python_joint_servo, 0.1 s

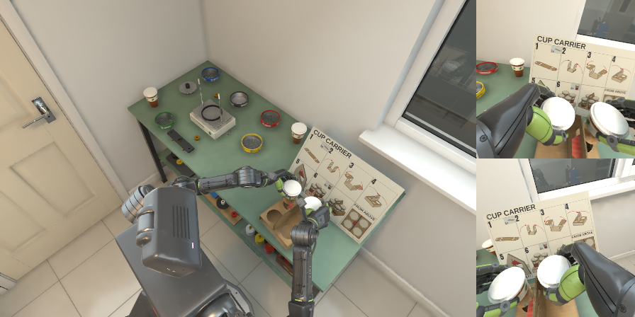R joints 32 19 -38 108 12 -69 87, 560 -30 165, 30 64 -70, 91 -42 0, 60, tips 15 11 124, 20 86 125, 4 86 125, -12 82 121, -28 83 109. L joints 30 25 -35 110 18 -66 84, 558 74 156, 29 -64 -71, -91 -41 0, 60, tips 15 -9 124, 21 -84 125, 4 -84 125, -12 -79 121, -27 -81 109. Torso joints 433. Base. Camera 13 -325 1266, 34 48 -81, 79 -61 -3
right.servo_j([0.566, 0.332, -0.663, 1.890, 0.215, -1.212, 1.519])
right.gripper.move(0.060)
right.move_thumb(0.015, 0.011, 0.124)
right.move_index(0.020, 0.086, 0.125)
right.move_middle(0.004, 0.086, 0.125)
right.move_ring(-0.012, 0.082, 0.121)
right.move_little(-0.028, 0.083, 0.109)
left.servo_j([0.518, 0.440, -0.602, 1.916, 0.306, -1.151, 1.466])
left.gripper.move(0.060)
left.move_thumb(0.015, -0.009, 0.124)
left.move_index(0.021, -0.084, 0.125)
left.move_middle(0.004, -0.084, 0.125)
left.move_ring(-0.012, -0.079, 0.121)
left.move_little(-0.027, -0.081, 0.109)
torso.move(0.433)
base.move(0.000, 0.000, 0.000)

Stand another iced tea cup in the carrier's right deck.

right.servo_j([0.548, 0.332, -0.670, 1.878, 0.199, -1.187, 1.524])
right.gripper.move(0.046)
right.move_thumb(0.016, 0.032, 0.121)
right.move_index(0.021, 0.073, 0.125)
right.move_middle(0.004, 0.080, 0.124)
right.move_ring(-0.012, 0.081, 0.121)
left.servo_j([0.510, 0.439, -0.604, 1.915, 0.298, -1.144, 1.469])
left.gripper.move(0.046)
left.move_thumb(0.016, -0.030, 0.122)
left.move_index(0.022, -0.071, 0.125)
left.move_middle(0.004, -0.079, 0.124)
left.move_ring(-0.013, -0.076, 0.121)
left.move_little(-0.027, -0.082, 0.109)
